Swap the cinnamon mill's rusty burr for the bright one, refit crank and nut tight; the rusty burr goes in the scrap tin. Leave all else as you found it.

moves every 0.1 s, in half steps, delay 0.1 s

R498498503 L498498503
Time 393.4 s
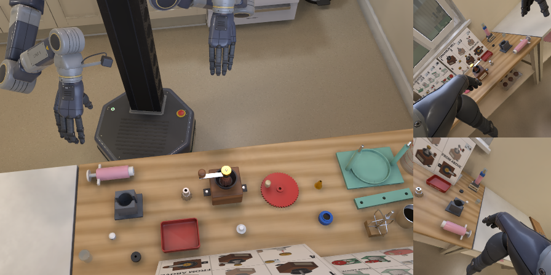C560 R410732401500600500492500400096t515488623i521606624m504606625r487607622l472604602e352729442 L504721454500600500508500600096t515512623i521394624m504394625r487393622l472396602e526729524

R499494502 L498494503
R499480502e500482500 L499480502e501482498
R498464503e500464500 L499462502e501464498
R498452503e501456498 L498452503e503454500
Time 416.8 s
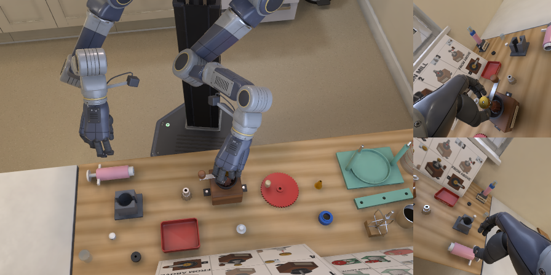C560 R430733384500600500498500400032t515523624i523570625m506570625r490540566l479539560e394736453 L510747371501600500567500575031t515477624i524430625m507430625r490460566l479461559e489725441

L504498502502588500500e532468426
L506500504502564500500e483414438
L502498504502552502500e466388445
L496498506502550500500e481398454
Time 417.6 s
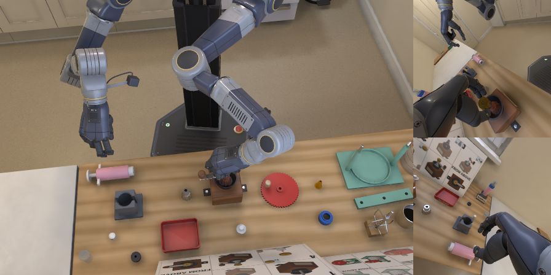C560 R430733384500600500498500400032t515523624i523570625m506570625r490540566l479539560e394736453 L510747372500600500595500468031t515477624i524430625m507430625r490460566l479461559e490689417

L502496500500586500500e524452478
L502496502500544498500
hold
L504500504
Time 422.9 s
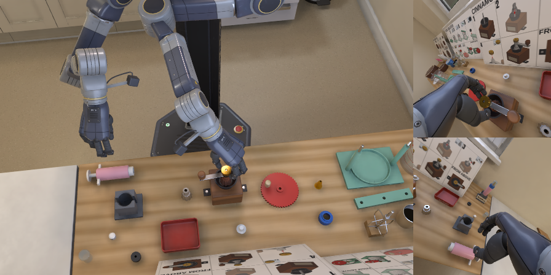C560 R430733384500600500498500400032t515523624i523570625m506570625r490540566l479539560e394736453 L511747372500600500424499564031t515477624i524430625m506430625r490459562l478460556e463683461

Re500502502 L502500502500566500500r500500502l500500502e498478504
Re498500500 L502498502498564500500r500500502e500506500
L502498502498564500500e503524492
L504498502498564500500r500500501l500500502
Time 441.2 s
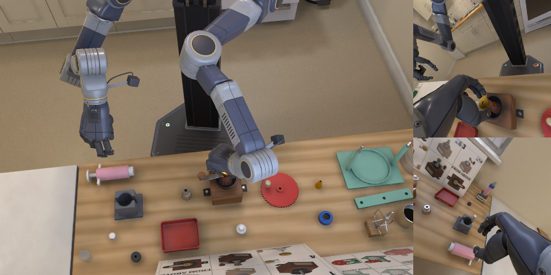C560 R430733384500600500498500400032t515523624i523570625m506570625r490540566l479539560e394736453 L511747372500600500568500426028t515475624i524432625m507432625r490460566l479461559e494676414

Li500510500m500507500
Lt500496499i499497500m500499499r500500499e508488495
L502500502500472500500t501489496i499499499m499502497r500500497l500500498
L500500500500426500500t501483494i499502498m499506496e500470504
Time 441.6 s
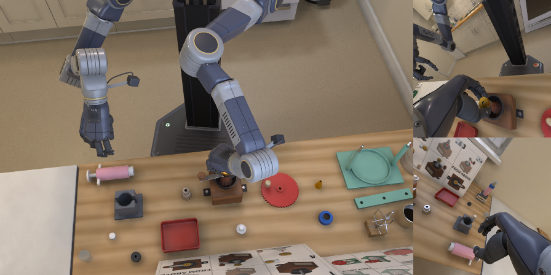C560 R430733384500600500498500400032t515523624i523570625m506570625r490540566l479539560e394736453 L511747371500600500574500433022t515472625i524435625m506434625r490459565l479461559e495673414

L500500502500400500500t502485495i499505498r500500497l501500497
L500498504498394502500t502484495i499508498m500509497r500500497e478462522
L498496504498392500500l501499498
L498498504500390500500r500500497l500500498
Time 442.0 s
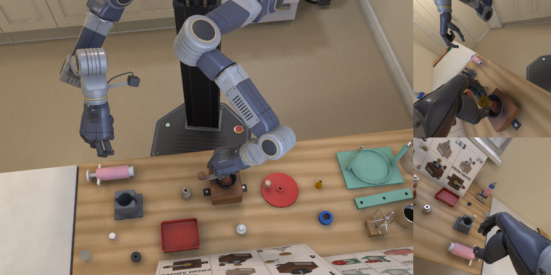C560 R430733384500600500498500400032t515523624i523570625m506570625r490540566l479539560e394736453 L511747371500600500600500505020t514470624i524436625m506435625r490460561l479460556e490665418

L500498502500392500500l500500498
L500498502500392500500
L500498502500392500500t503484495r500499497l500499498e427516583
L500498502498392500500e420542600
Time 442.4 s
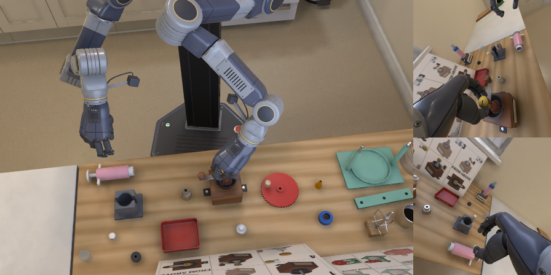C560 R430733384500600500498500400032t515523624i523570625m506570625r490540566l479539560e394736453 L511747372500600501563500577020t514470624i524436625m506435625r490460559l479460553e478663432

L502498502498402498500e432544601
L502498502498416498500t504484495r500499499l500499498e453532587
L502498502500424500500e464532577
L502498502500430500500e475534564
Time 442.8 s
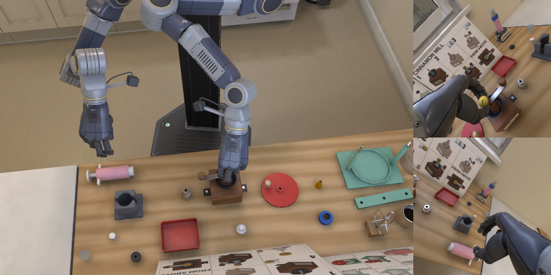C560 R430733384500600500498500400032t515523624i523570625m506570625r490540566l479539560e394736453 L511747372499600501501499600020t515470624i524435625m506435625r490458557l478459551e466671452

L502498502500438498500t503485496i498508498r499499499e484522549
L500498502500442498500e489524537
L500498502498442500500e490546531
L502498502498440500500
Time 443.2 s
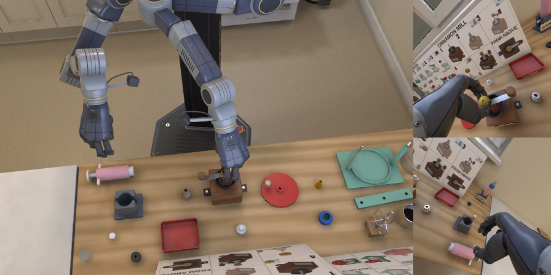C560 R430733384500600500498500400032t515523624i523570625m506570625r490540566l479539560e394736453 L511747372499600500456500590020t516470624i524435625m506435625r490457556l478458551e463678461

L502498500500436500500
L502498500500434500500
L502498500500424500500
L502500502500410500500
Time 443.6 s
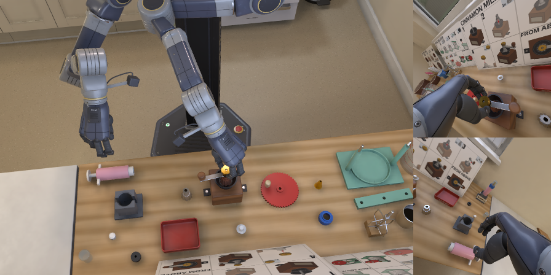C560 R430733384500600500498500400032t515523624i523570625m506570625r490540566l479539560e394736453 L511747372500600500417500556020t516470624i524435625m506436625r489457556l478458551e464689462

L504500502500402500500e519518431
L504498502500396502500
L504498502500392502500t500484495e536488400
L504500502500392502500
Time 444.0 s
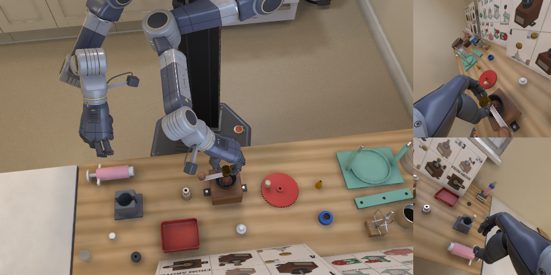C560 R430733384500600500498500400032t515523624i523570625m506570625r490540566l479539560e394736453 L510747371500600499402500481020t516471624i524435625m506436625r489457556l478458551e469691445

L504498502500412502500e545480413
L504498504502456502500
L504498504502488502500
L502498504500498502500
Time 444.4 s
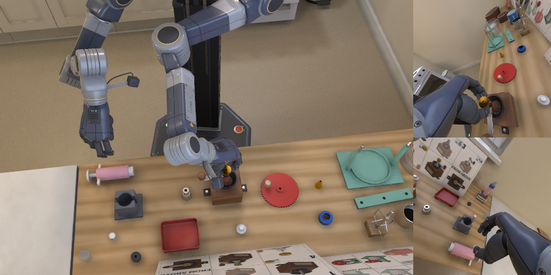C560 R430733384500600500498500400032t515523624i523570625m506570625r490540566l479539560e394736453 L511747371501600500417501444020t514471624i523436625m506436625r489457556l478458551e475688434

hold
hold
hold
Le504516498
Le506528496
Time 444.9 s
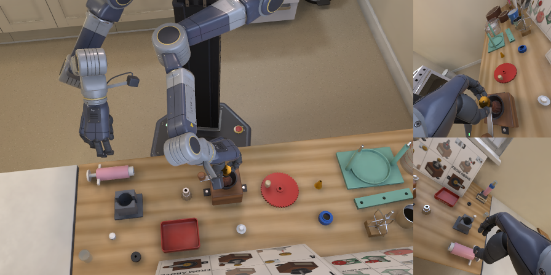C560 R430733384500600500498500400032t515523624i523570625m506570625r490540566l479539560e394736453 L511746371501600500417501444020t514471624i523436625m506436625r489457556l478458551e475690434

Lt502488497i499505499m500505499
Lt501496500i500501500m500501500
Lt500501500i500499500m500499500
Lt500502500i500498500m500498500
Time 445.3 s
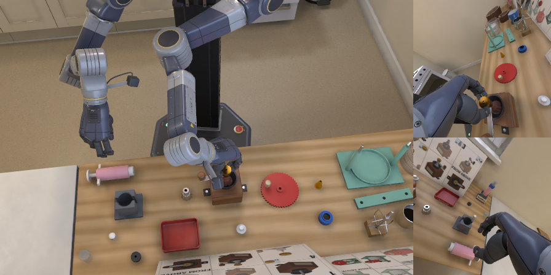C560 R430733384500600500498500400032t515523624i523570625m506570625r490540566l479539560e394736453 L511746371501600500417501444022t514473625i524436625m506436625r489457556l478458551e476692434

L502500502500510502500t500502500i500496500m500496500
L502502502500550502500t500503500i500496500m500496500
L502502502500590502500
L500498504498606500500
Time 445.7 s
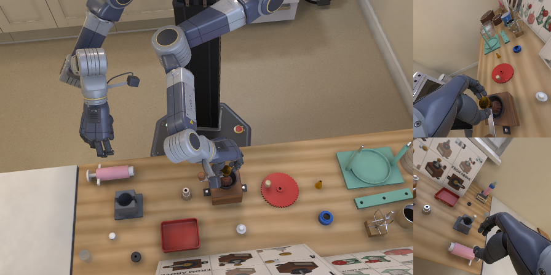C560 R430733384500600500498500400032t515523624i523570625m506570625r490540566l479539560e394736453 L511747371500600500406500467029t514476625i524432625m506432625r489457556l478458551e471696443

L500496504498608500500i500499500m500499500r500500503l500501504e470526596
L502498502500608500500m500499500r500501504l500501503
L502500500500604500500t501500500i500499500m500499500r500502507l501502505e483498567
L502498500498592500500r500501504l500500503
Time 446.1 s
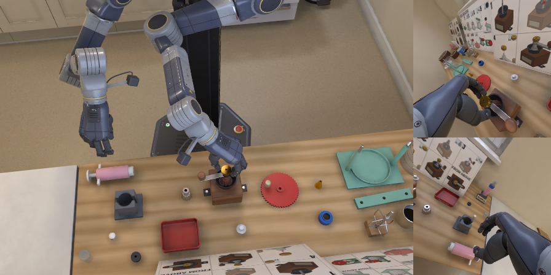C560 R430733385500600500498500400032t515523624i523570625m506570625r490540566l479539560e394736453 L511747372499600501412499547031t514477625i524430625m506430625r490458559l478460554e466699462

L502498502498582500500r500499503l500499503
L504500502498578500500r500500502l500500502e499502508
L504500502498580500500r500500502e515548493
L504498500498582500500e534588477
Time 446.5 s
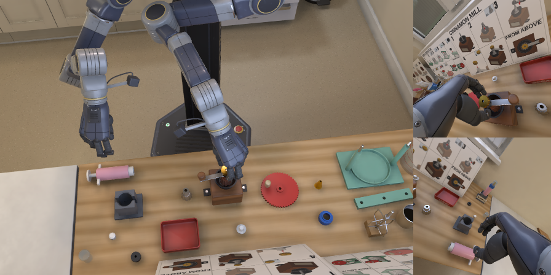C560 R430733384500600500498500400032t515523624i523570625m506570625r490540566l479539560e394736453 L511747372499600501456499590032t515477625i524430625m506430625r490459564l478460558e466701464

L502498500498588500500r500501501l501500501e547596460
L502498502500598500500l501500501
L502500502500604502500r500501501
L502500502500608502500l500501501e546506399
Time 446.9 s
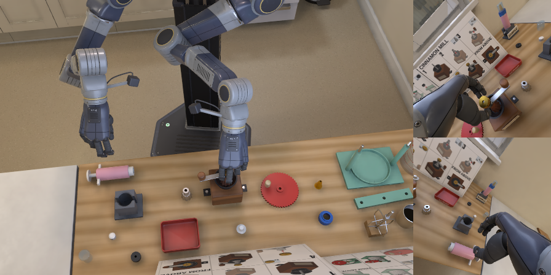C560 R430733384500600500498500400032t515523624i523570625m506570625r490540566l479539560e394736453 L511746372501600500525500597032t515477625i524430625m506430625r490460565l479460559e476716451

L502500502502608502500e550494398
L502498502502608502500
L502498502500602502500e560500420
L506502504502586500500e529456432
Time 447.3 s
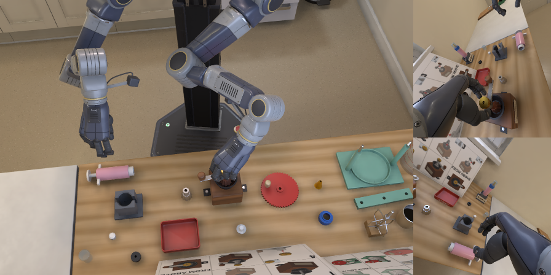C560 R430733384500600500498500400032t515523624i523570625m506570625r490540566l479539560e394736453 L511746371501600499588500548032t515477625i524430625m506430625r490460566l478461559e487715432

L504500504502576500500e501400436
L500496504502584502500e503376438
L498496504500598500500e518384443
L500496502500606500500e528406456
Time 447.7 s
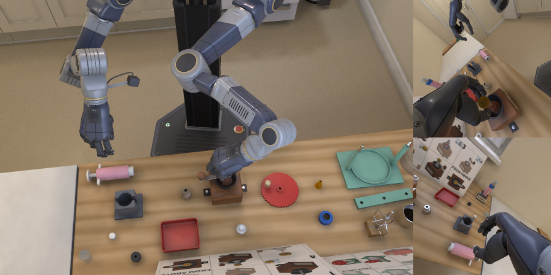C560 R430733384500600500498500400032t515523624i523570625m506570625r490540566l479539560e394736453 L511747372500600500599500485032t515477625i524430625m506430625r490460566l478461560e489692419

L504498500500608500500e531428466
L504498500500580500500e521458482
L502496500500534498500
L502498502500508498500
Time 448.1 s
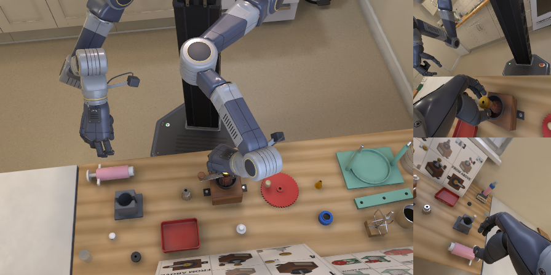C560 R430733384500600500498500400032t515523624i523570625m506570625r490540566l479539560e394736453 L511746371500600500568500427032t515477625i524430625m506430625r490460566l478461560e493682414

L502500504500500500500
Lt500498500i500501500
L502500502t500490500i500509500m500509500
Lt500497499i500501500m500501500e504490496
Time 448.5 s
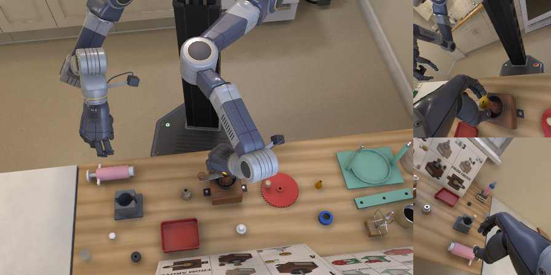C560 R430733384500600500498500400032t515523624i523570625m506570625r490540566l479539560e394736453 L511746371500600500568500426030t515476625i524431625m506430625r490460566l478461560e493682414

Lt501492498i500503499m500503499r500499499l501500499
Lt501487496i499503498m500503498r500500497l501500497e504486496
L502498504500472500500t502484495i499506498m500506497e508458495
L502498504498426500500m500505498r500500497l501499497e506434498
